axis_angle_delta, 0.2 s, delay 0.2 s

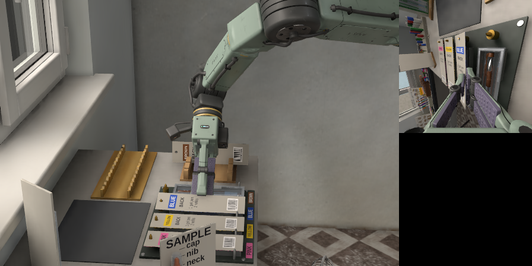R 640 225 33, -16 75 -64, 13 -62 -77, 2. Base. Camera 313 1298 633, 27 -88 -39, -96 -30 0

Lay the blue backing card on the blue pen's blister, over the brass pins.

position: 0.2 -0.8 0.3; rotation: -0.98 -0.21 0.00 7.3; gripper: 1.7
base: 0.0 0.0 0.0
